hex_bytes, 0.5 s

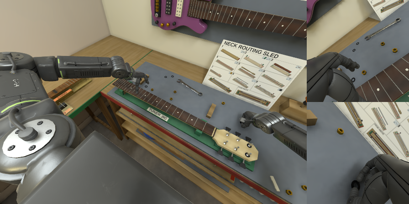R 483 596 316, 1 100 0, 42 0 91, 7, tips 15 24 91, 15 51 91, 5 37 58, -8 34 52, -18 33 47. L -62 481 480, 12 99 -8, -56 0 -83, 81, tips 12 8 104, 20 -84 106, 5 -87 105, -9 -34 55, -18 -33 50. Base. Head 33 52. Camera 617, 0 79 61, 100 0 0

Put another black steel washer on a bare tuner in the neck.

95C36A4D87FE8103FEFFF8008008008008008008008077DF8028057DD7F98077DF8048027FE800800800000800800800800800800800800800800800800800800800800800800800800
